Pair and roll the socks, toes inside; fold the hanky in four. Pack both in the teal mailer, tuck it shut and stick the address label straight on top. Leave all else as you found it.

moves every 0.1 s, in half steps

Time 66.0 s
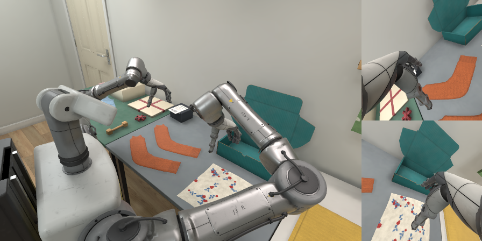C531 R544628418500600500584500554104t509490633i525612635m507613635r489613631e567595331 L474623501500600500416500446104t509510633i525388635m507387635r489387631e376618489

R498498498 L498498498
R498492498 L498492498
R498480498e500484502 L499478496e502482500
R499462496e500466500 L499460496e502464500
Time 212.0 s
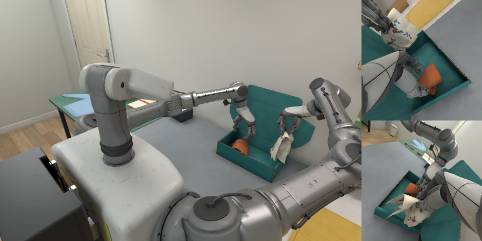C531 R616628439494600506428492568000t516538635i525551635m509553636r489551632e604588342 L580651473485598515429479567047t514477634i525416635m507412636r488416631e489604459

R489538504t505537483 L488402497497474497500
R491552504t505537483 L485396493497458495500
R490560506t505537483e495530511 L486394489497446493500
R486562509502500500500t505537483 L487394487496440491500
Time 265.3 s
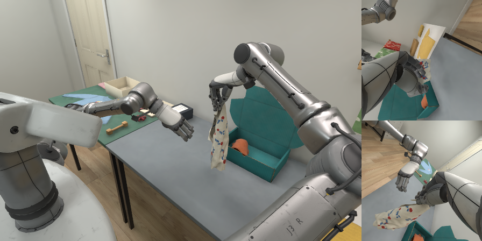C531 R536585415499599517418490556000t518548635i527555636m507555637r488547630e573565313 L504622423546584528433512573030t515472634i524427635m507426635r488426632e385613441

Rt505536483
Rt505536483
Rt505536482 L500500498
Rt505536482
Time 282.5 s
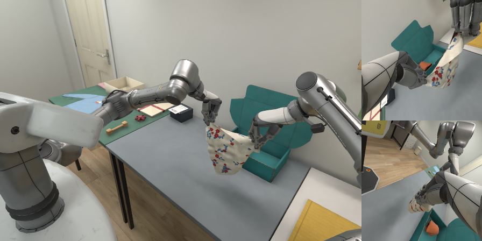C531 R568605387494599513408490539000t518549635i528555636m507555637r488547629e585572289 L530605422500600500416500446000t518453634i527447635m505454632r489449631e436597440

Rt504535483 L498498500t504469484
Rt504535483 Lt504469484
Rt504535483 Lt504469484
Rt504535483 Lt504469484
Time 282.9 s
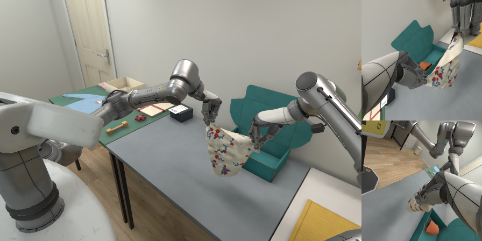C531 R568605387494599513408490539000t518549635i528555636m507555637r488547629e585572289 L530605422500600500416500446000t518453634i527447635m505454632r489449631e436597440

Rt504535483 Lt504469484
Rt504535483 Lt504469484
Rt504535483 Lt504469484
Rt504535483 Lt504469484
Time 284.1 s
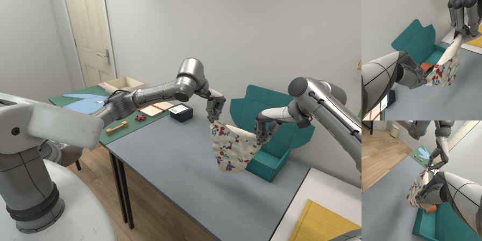C531 R573605392499600507434494575000t518549635i527555636m507554636r488547630e584568286 L535605428500600500416500446000t518453634i527447635m505454632r489449631e439597440

R518498521492548498500t504535483 L515500522t504469484
R518500521494548499500t504535483 L516500520t504469484
R520500521494548499500t504535483e490474508 L516500520t504469484
R520500521494548499500t504535483 L516500520t504469484
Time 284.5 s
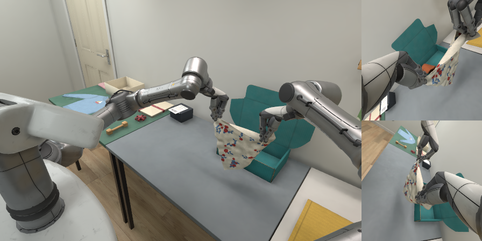C531 R577606396500600502458498591000t518549635i527555636m507554636r488548630e582563286 L539606432500600500416500446000t518453634i527447635m505454632r489449631e441596439

R518498521494548499500t504535483 L515500522t504469484
R518500521492548498500t504535483 L515500522t504469484
R520500521492548498500t504535483 L515498522t504469484
R518500519494544499500t504535483 L512498519t504469484
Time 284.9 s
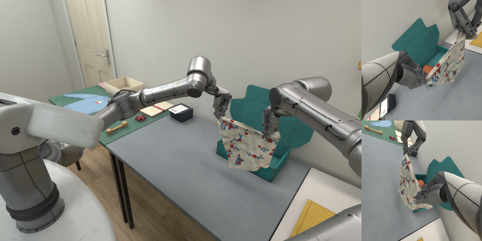C531 R581606401500600496495504600000t518549635i527556636m507554636r488548630e580558289 L543606437500600500416500446000t518453634i527447636m505454632r489449631e443596438

R510498509497526497500t504535483 L506498512t504469484
R504498499498510498500t504535483 L499498504t504469484
R501498496t504535483 Lt504469484
Rt504535483 Lt504469484
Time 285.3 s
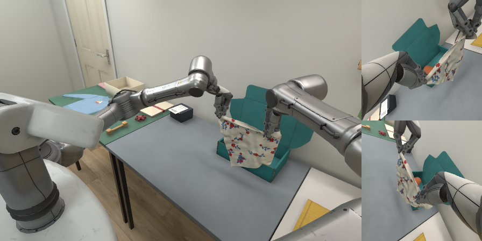C531 R582606402500600495502505600000t518549635i527556636m507554636r488548630e579556291 L544606438500600500416500446000t518453634i527447636m505454632r489449631e444596438

Rt504535483 Lt504469484
Rt504535483 Lt504469484
Rt504535483 Lt504469484
Rt504535483 Lt504469484
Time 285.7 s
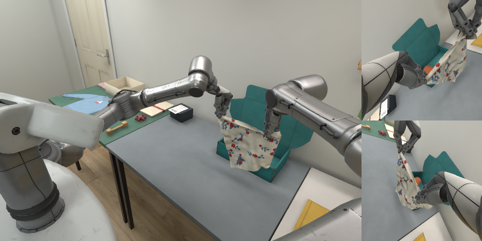C531 R582606402500600495502505600000t518549635i527556636m507554636r488548630e579556291 L544606438500600500416500446000t518453634i527447636m505454632r489449631e444596438

Rt504535483 Lt504469484
Rt504535483 Lt504469484
Rt504535483 Lt504469484
Rt504535483 Lt504469484
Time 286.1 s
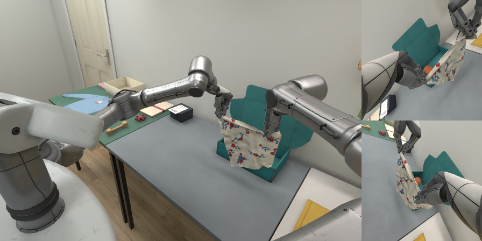C531 R582606402500600495502505600000t518549635i527556636m507554636r488548630e579556291 L544606438500600500416500446000t518453634i527447636m505454632r489449631e444596438

Rt504535483 Lt504469484
Rt504535483 Lt504469484
Rt504535483 Lt504469484
Rt504535483 Lt504469484
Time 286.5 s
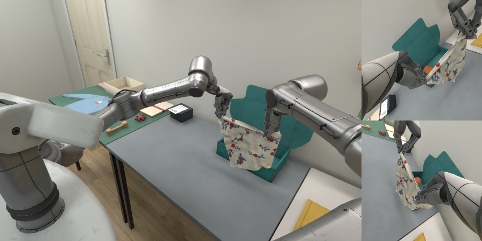C531 R582606402500600495502505600000t518549635i527556636m507554636r488548630e579556291 L544606438500600500416500446000t518453634i527447636m505454632r489449631e444596438

Rt504535483 Lt504469484
Rt504535483 Lt504469484
Rt504535483 Lt504469484
Rt504535483 Lt504469484
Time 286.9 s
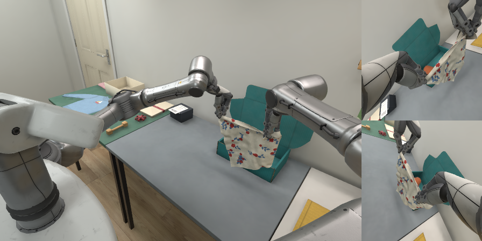C531 R582606402500600495502505600000t518549635i527556636m507554636r488548630e579556291 L544606438500600500416500446000t518453634i527447636m505454632r489449631e444596438

Rt504535483 Lt504469484
Rt504535483 Lt504469484
Rt504535483 Lt504469484
Rt504535483 Lt504469484
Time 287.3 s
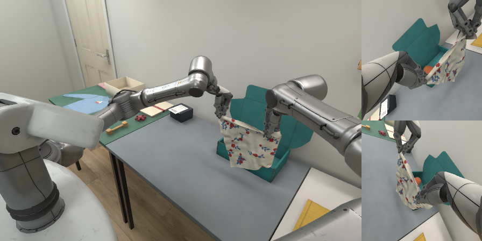C531 R582606402500600495502505600000t518549635i527556636m507554636r488548630e579556291 L544606438500600500416500446000t518453634i527447636m505454632r489449631e444596438

Rt504535483 Lt504469484
Rt504535483 Lt504469484
Rt504535483 Lt504469484
Rt504535483 Lt504469484
Rt504535483 Lt504469484
R498510500500504500500t504535483 L494498501t504469484
R493528505500510500500t504535483e499504512 L493498503t504469484
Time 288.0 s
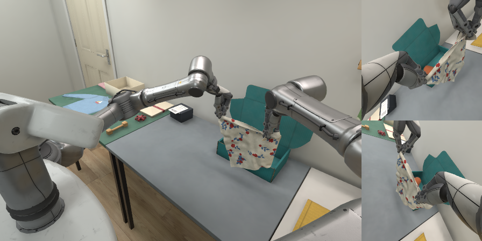C531 R582607403499600495504505600000t518549635i527556636m507554636r488548630e579556291 L544606438500600500416500446000t518453634i527447636m505454632r489449631e444596438

R490544508500514498500t504535483 L493498505t504469484
R488548509500514498500t504535483 L492498506t504469484
R488550509500514500500t504535483 L493498505t504469484
R488550509500516500500t504535483 L493498505t504469484
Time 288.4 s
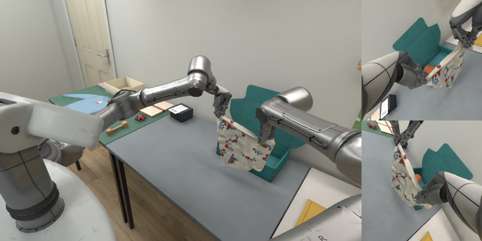C531 R580617405499600495514505599000t518549635i527556636m507554636r488548630e579558293 L543606439500600500416500446000t518453634i527447636m505454632r489449631e443596438

R488552509500516500500t504535483 Lt504469484
R488552509498516500500t504535483e499516524 L493496503t504469484
R490540506500512498500t504535483e497510522 L495496503t504469484
R496522501500506498500t504535483e499508512 Lt504469484
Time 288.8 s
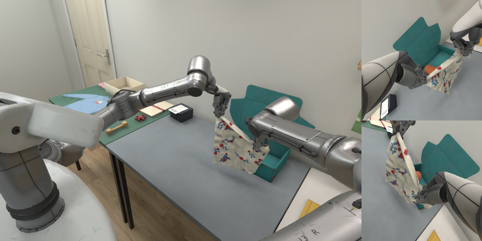C531 R577625407499600495522505597000t518549635i527556636m507554636r488548630e579560296 L543606440500600500416500446000t518453634i527446636m505454632r489449631e442596438

Rt504535483 Lt504469484
Rt504535483 Lt504470484
Rt504535483 Lt504470484
Rt504535483 Lt504470484
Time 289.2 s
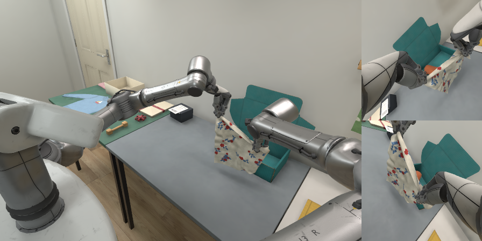C531 R577626407499600495523505597000t518549635i527555636m507554636r488548630e579560296 L543606440500600500416500446000t518453634i527446636m505454632r489449631e442596438

Rt504535483 Lt504470484
Rt504535483 Lt504470484
Rt504535483 Lt504470484
Rt504535483 Lt504470484
Rt504535483 Lt504470484
